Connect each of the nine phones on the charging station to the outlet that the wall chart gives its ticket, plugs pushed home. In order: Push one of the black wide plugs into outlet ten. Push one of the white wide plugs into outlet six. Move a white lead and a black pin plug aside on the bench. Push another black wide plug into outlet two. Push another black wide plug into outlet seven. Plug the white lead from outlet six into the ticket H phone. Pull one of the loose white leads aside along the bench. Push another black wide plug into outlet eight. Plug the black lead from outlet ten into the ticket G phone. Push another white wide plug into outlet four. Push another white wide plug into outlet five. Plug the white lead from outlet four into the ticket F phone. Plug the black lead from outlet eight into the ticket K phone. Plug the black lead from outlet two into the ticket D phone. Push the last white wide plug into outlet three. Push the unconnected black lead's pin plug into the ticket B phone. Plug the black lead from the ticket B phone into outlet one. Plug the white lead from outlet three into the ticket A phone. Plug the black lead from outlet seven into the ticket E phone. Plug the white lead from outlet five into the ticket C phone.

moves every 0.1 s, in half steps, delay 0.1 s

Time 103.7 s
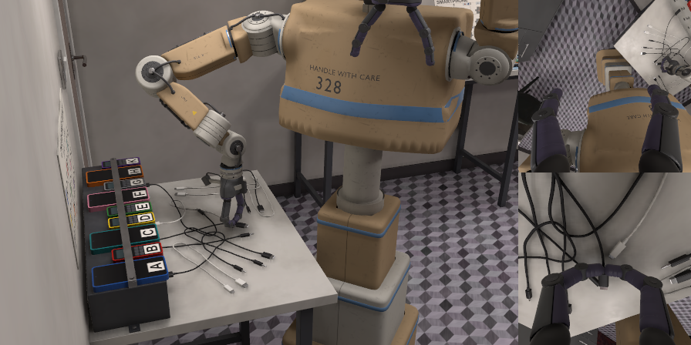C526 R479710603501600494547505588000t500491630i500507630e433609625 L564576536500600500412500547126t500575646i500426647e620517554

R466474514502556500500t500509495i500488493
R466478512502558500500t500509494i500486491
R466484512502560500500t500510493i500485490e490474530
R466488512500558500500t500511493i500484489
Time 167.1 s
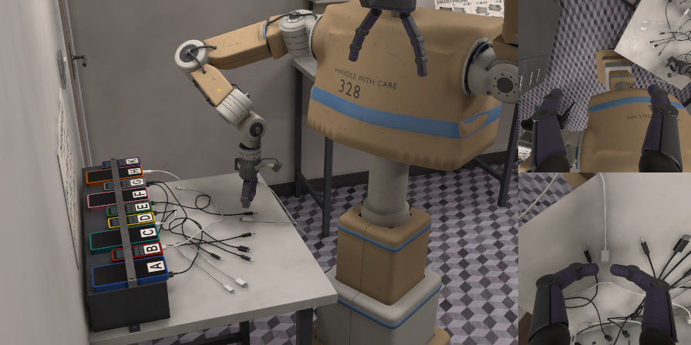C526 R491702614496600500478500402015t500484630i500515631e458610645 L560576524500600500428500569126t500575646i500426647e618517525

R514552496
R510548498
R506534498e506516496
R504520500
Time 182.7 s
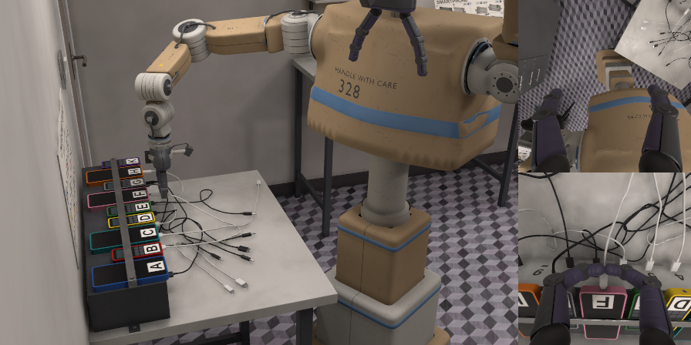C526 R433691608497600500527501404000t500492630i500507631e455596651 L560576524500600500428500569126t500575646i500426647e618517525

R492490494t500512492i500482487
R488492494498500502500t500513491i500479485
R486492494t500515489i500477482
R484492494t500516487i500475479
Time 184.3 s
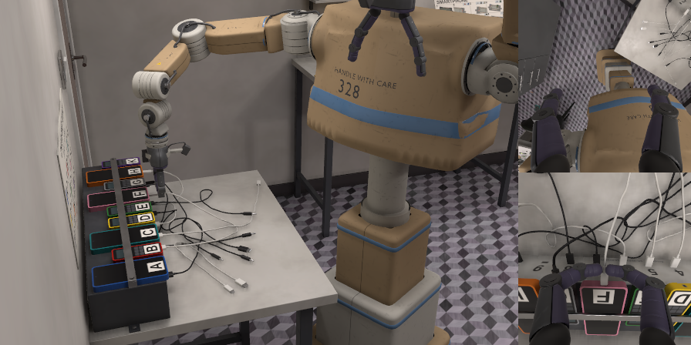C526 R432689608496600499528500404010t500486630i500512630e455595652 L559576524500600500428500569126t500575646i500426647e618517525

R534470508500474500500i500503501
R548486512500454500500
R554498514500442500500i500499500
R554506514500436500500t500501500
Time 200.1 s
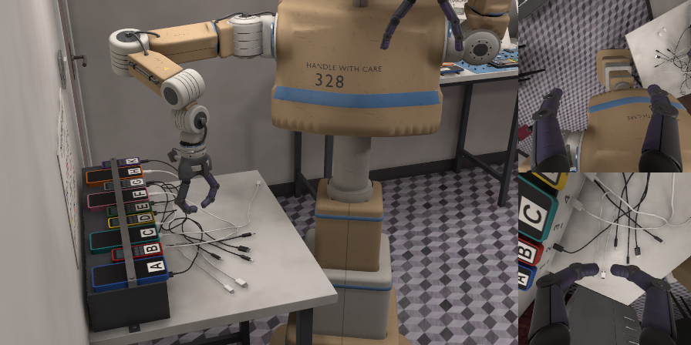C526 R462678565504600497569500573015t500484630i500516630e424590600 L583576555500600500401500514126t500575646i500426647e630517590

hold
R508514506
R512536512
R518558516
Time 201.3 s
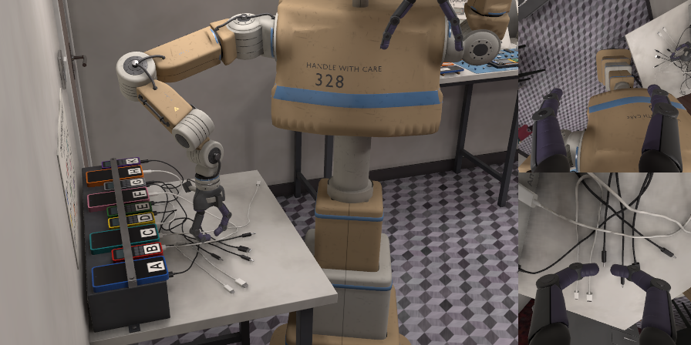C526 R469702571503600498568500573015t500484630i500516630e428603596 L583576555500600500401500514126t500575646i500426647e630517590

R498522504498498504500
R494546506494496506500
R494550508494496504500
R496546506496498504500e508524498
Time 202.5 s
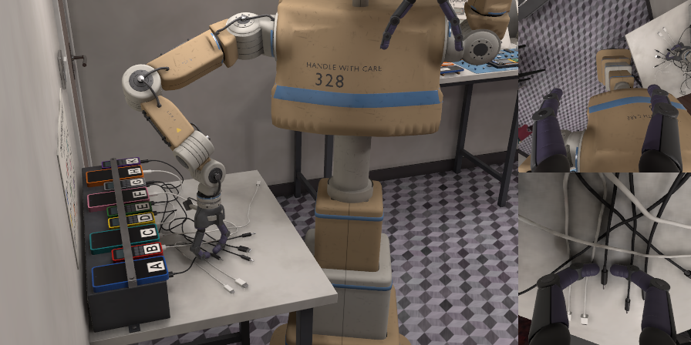C526 R467716572499600494566505575008t500488630i500513631e430610595 L583576555500600500401500514126t500575646i500426647e630517590

Rt500503500i500495500
Rt500503500i500495500
Rt500503500i500495500
Rt500499500i500499500
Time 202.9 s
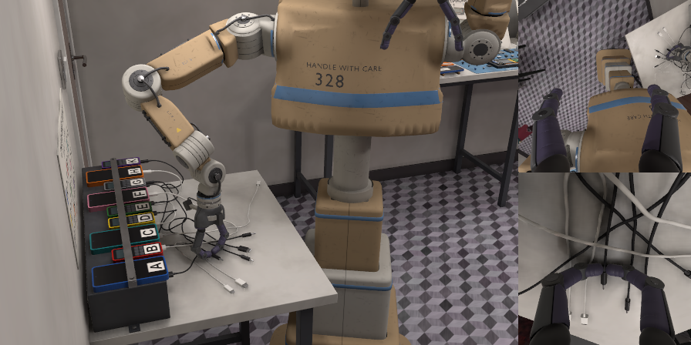C526 R467716572499600494566505575001t500491630i500508631e430610595 L583576555500600500401500514126t500575646i500426647e630517590

Rt500503498i500494497
hold
hold
Rt500503498i500495497
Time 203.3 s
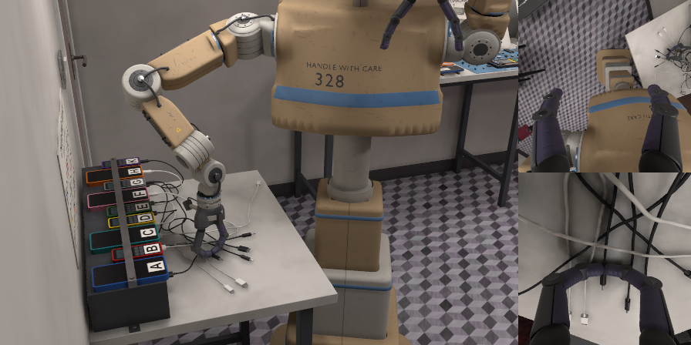C526 R467716572499600494566505575000t500491630i500507630e430610595 L583576555500600500401500514126t500575646i500426647e630517590

R502498502t500504498i500494497
R500498504i500493496
Rt500505498
Rt500505497i500492495
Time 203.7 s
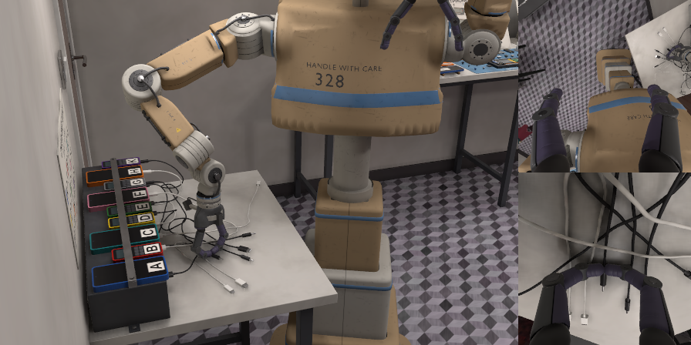C526 R467716572499600494566505575000t500491630i500507630e430610596 L583576555500600500401500514126t500575646i500426647e630517590

Rt500506497i500491495
Rt500506496i500490494
R502494502500502500500
R502476502500504500500t500507496i500488493
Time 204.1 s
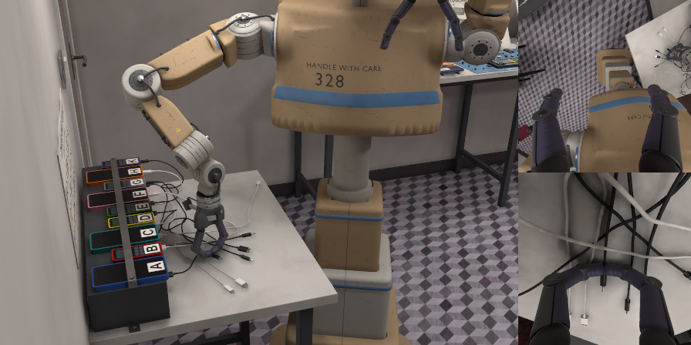C526 R467716572499600494566505575000t500492630i500507630e430610596 L583576555500600500401500514126t500575646i500426647e630517590

R502456502500508500500
R502456502500526500500
R502466502500546500500t500509494i500486490
R502472502502556498500t500510494i500485490
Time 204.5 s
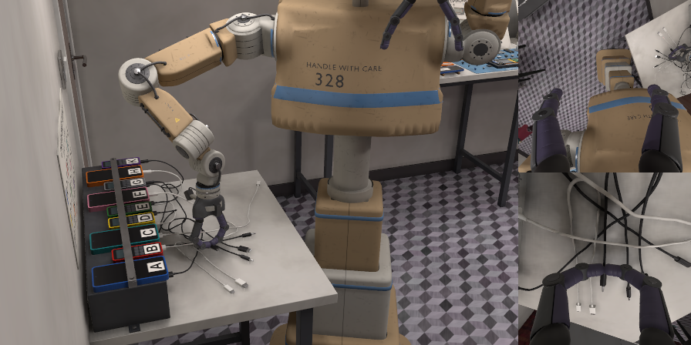C526 R467708572498600494579505561000t500492630i500506631e428607597 L583576555500600500401500514126t500575646i500426647e630517590

R500472504502558498500t500510493i500484489
R496472508500556500500t500511493
R494474508500556500500i500483488
R494474508500558498500t500512492i500482487e496484502
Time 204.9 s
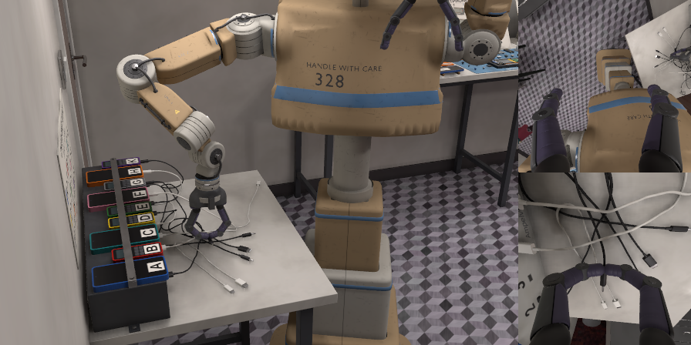C526 R466703573497600495597504523000t500492630i500507631e427605598 L583576555500600500401500514126t500575646i500426647e630517590

R492476508502558498500i500481487
R486478508502556498500i500480486
R484478508500556500500t500513491i500480485
R484482508500556500500
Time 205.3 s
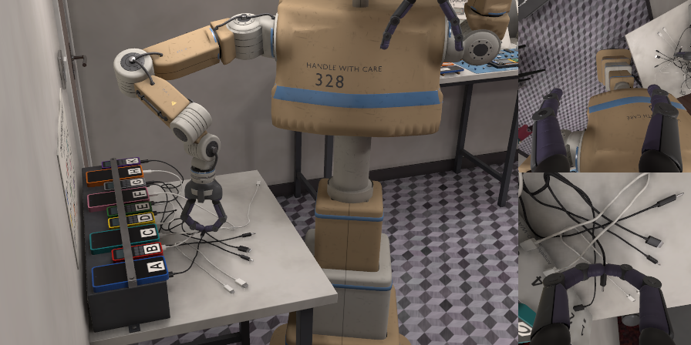C526 R462698575497600497598503480000t500492630i500506631e425602600 L583576555500600500401500514126t500575646i500426647e630517590

R482484508500556498500t500514490i500478484
R480484508500556498500
R480484506500556500500t500515489i500477482
R478486506500556500500i500476481
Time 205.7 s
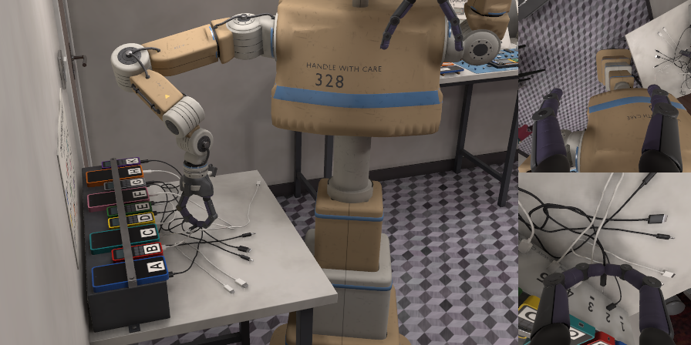C526 R458695576497600498581502441000t500492630i500506631e423600605 L583576555500600500401500514126t500575646i500426647e630517590

R478488506498556500500t500516488
R478488508498556500500t500513491i500479485
R478488508500556500500t500514490i500479484
R478488506500554500500t500515489i500477482
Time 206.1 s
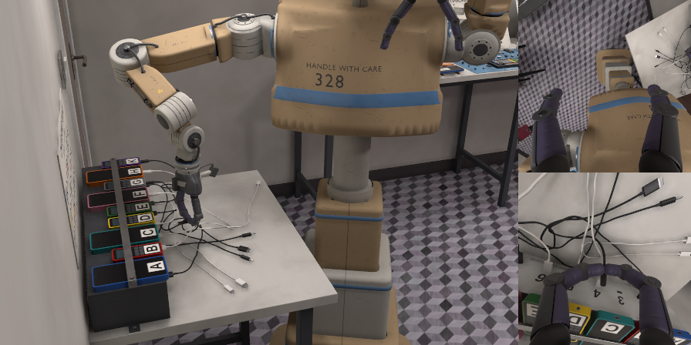C526 R453693577496600499550501413000t500492630i500506631e421598610 L583576555500600500401500514126t500575646i500426647e630517590

R478488506498548500500t500514490i500479484
R478488506498528500500i500479485
R478488508500512500500t500510494i500484490
R486492506t500508494i500487491
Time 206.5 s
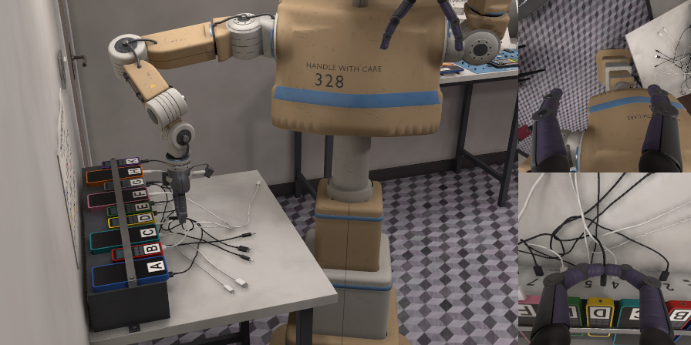C526 R447691578497600499527500404000t500492630i500506631e420596615 L583576555500600500401500514126t500575646i500426647e630517590

hold
hold
hold
R500496500
R496498498
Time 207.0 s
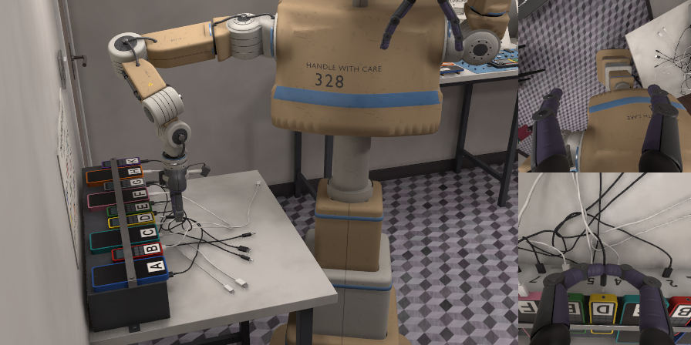C526 R446691578497600500528501404000t500492630i500506631e420596615 L583576555500600500401500514126t500575646i500426647e630517590

R494498496
R494498496
R494498498
R494496500
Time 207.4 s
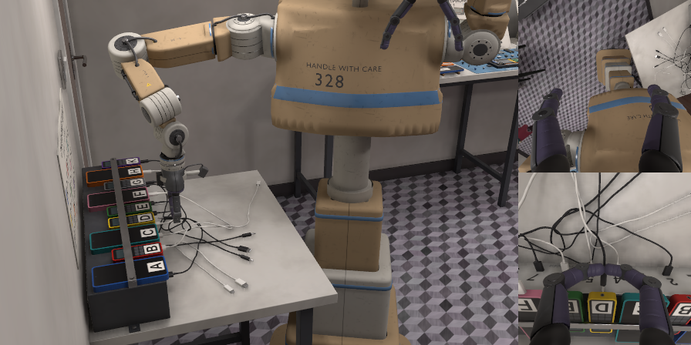C526 R445691577497600500528500404000t500492630i500506631e420596615 L583576555500600500401500514126t500575646i500426647e630517590

R494496500
R492496498
R492494500
R492492500
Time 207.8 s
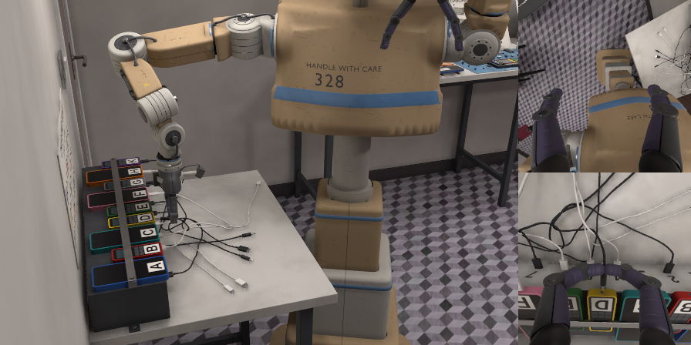C526 R443691577497600500528501404000t500492630i500506631e420596616 L583576555500600500401500514126t500575646i500426647e630517590

R492492498t500509494i500486491
R492490498t500511492i500483488
R490490498t500513491i500481486
R490492498t500514490i500478484
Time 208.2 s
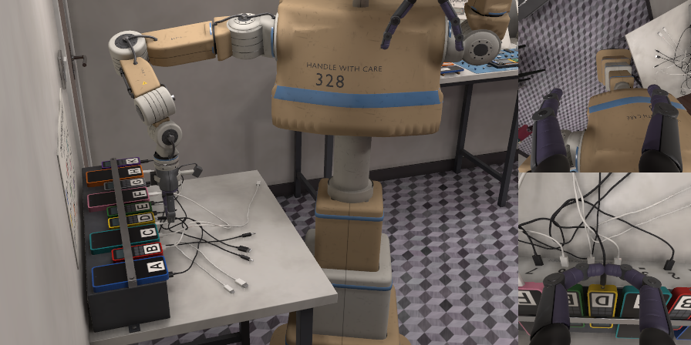C526 R441690576497600500528501404000t500492631i500506631e420595617 L583576555500600500401500514126t500575646i500426647e630517590

R488492498t500516488i500476481
R486494496t500517486i500474478
R484494496t500518486
R484494496
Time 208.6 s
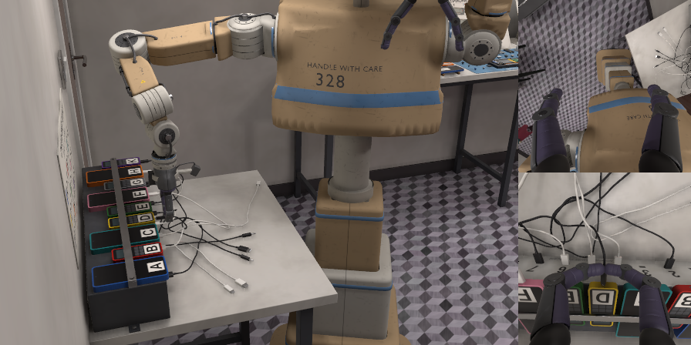C526 R440690576497600500528501404000t500492631i500506632e420595617 L584576555500600500401500514126t500575646i500426647e630517590

hold
hold
hold
hold
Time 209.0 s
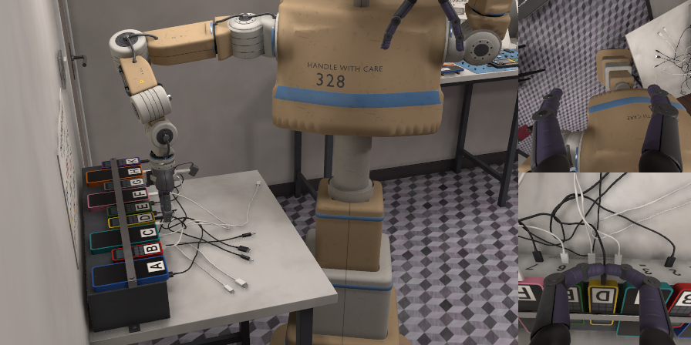C526 R440690576497600500528501404000t500492631i500507632e420595617 L584576555500600500401500514126t500575646i500426647e629517590

R496496498t500517487i500475479
R502496500t500509492i500485488
R504496502t500498497i500500496
R506492502t500493499i500508499
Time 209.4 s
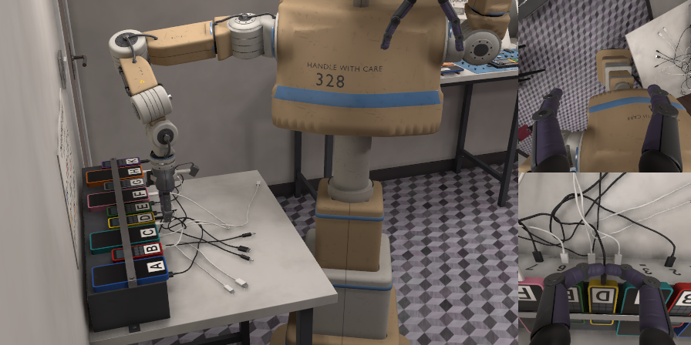C526 R440690576497600500528501404000t500492631i500507632e420595617 L583576555500600500401500514126t500575646i500426647e629517590

R510478504t500492499i500510499
R518464502498494500500t500493501
R534472490500476500500t500497501i500504501e502492478
R548488474500458500500e508500452
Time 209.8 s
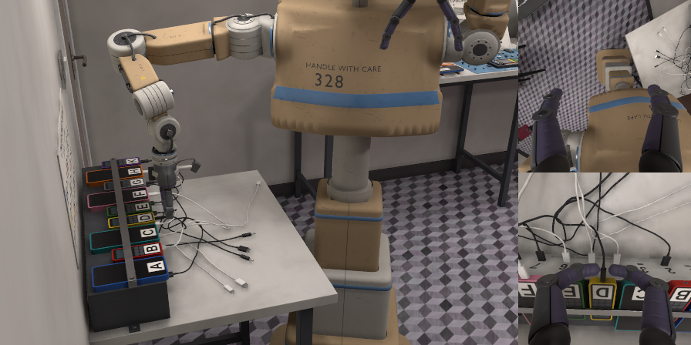C526 R442685576497600499531500405015t500484630i500515630e420594616 L583576555500600500401500514126t500575646i500426647e630517590

R556502464500446500500t500501500e512506440
R556510462500438500500i500499500
R552512464500436502500
R548514468498436500500
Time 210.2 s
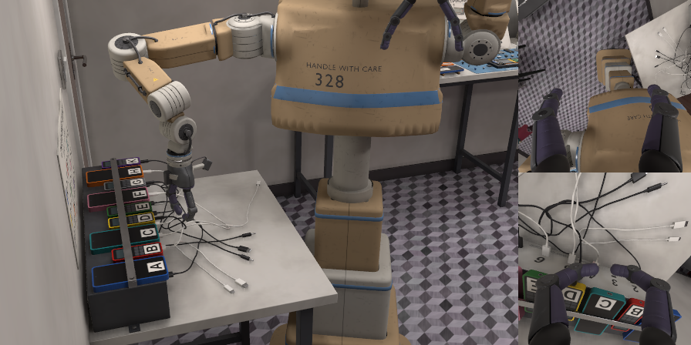C526 R454687568497600498568500426014t500484630i500515631e423596603 L583576555500600500401500514126t500575646i500426647e630517590

R546512470498438500500
R546512468498436500500
R546512468500434500500
R544512468500436500500
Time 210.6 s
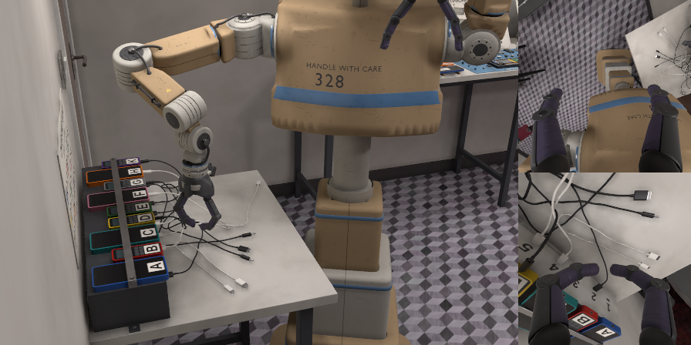C526 R463690561499600496594500466014t500484630i500515631e428599593 L583576555500600500401500514126t500575646i500426647e630517590

R544512468498436500500e530508454
R546512468498436500500e530504454
R548514466498436500500
R548514466500436500500
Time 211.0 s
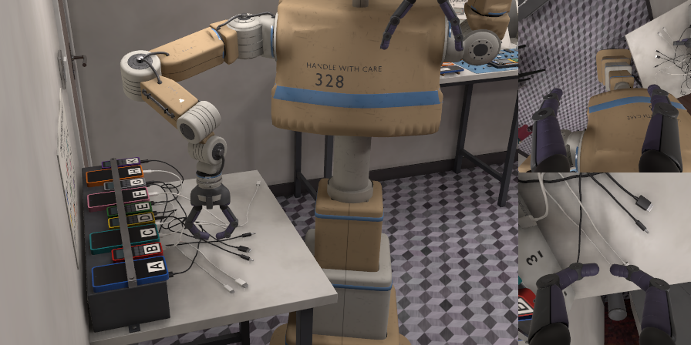C526 R473694554501600496599500514014t500484630i500515631e435601583 L583576555500600500401500514126t500575646i500426647e630517590

R550518464500438500500
R548520464498446498500
R536524474498458498500
R522524486498474500500
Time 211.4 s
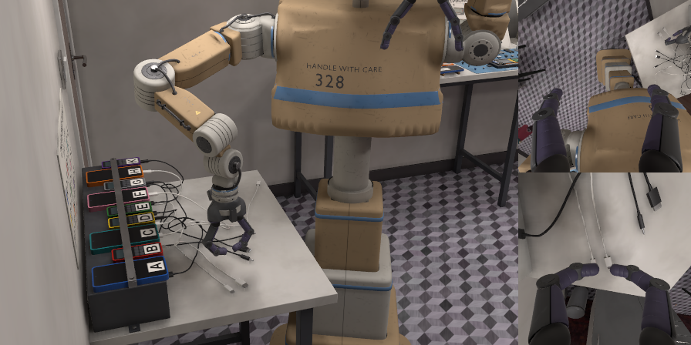C526 R483699546504600497584499554014t500484630i500515631e443604575 L583576555500600500401500514126t500575646i500426647e630517590

R510514496498488500500
R506502500
hold
hold
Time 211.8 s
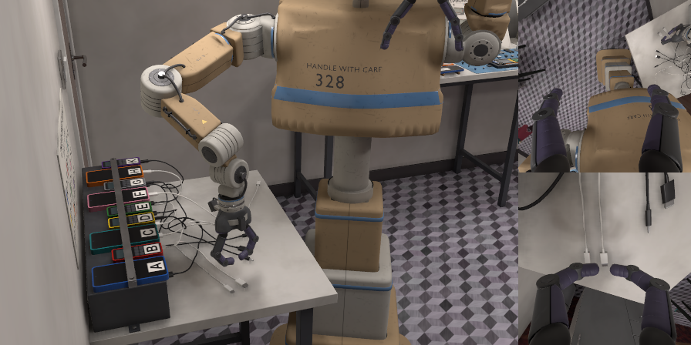C526 R485702544504600497579499561014t500484630i500515631e445605574 L583576555500600500401500514126t500575646i500426647e630517590

R498520504500508504500
R496544506500516506500
R498552506498518506500
R502548504498514504500
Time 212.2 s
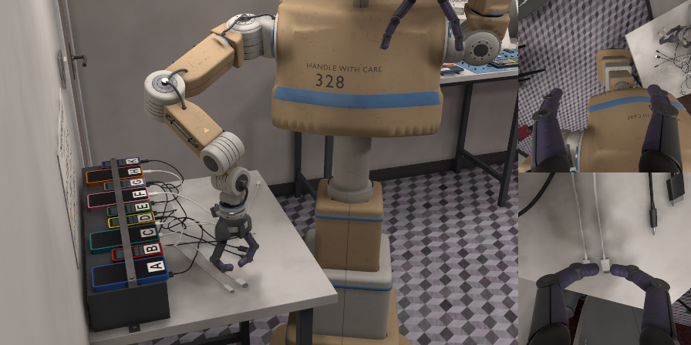C526 R484710545500600496584502554014t500484630i500515631e447610574 L583576555500600500401500514126t500575646i500426647e630517590

R502536504498508502500
R502524504
hold
R500500502
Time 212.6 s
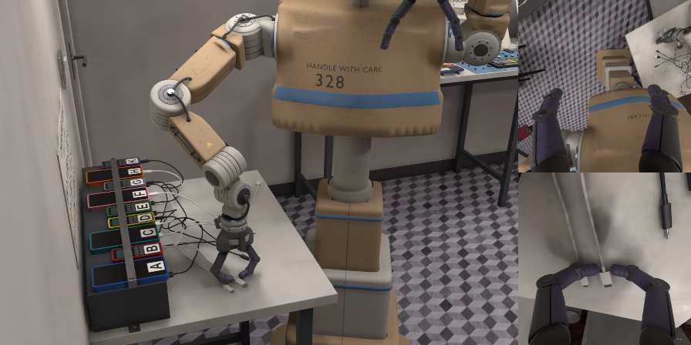C526 R484716545499600496586503551014t500484630i500515631e449614574 L583576555500600500401500514126t500575646i500426647e630517590

hold
Rt500505500i500495500
hold
Ri500495500
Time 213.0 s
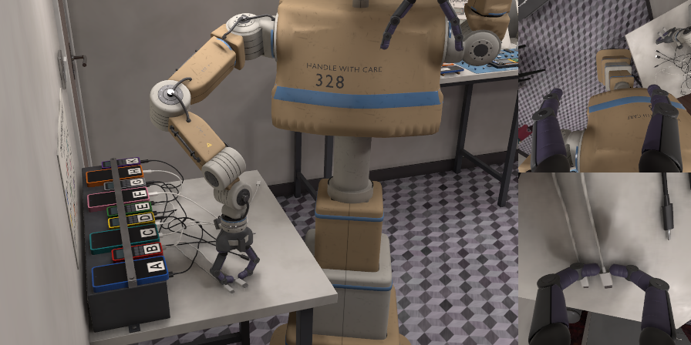C526 R484716545500600496586503551007t500488630i500512631e449614574 L583576555500600500401500514126t500575646i500426647e630517590

Rt500503500i500495500
Rt500503500i500495500
Rt500503500i500495500
Rt500504500i500496500
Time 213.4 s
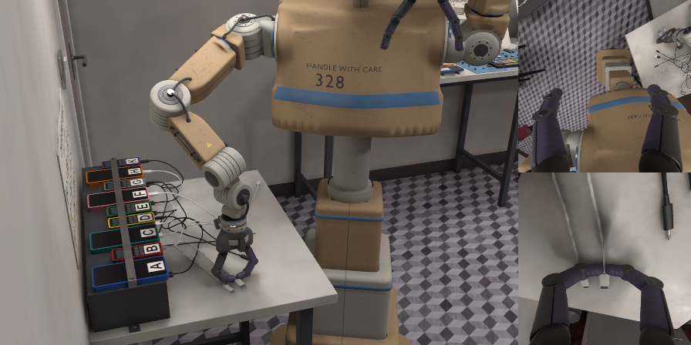C526 R484716545500600496586503551000t500491630i500508631e449614574 L583576555500600500401500514126t500575646i500426647e630517590

Rt500503498i500494496
Ri500493496
Rt500503498
Rt500503498
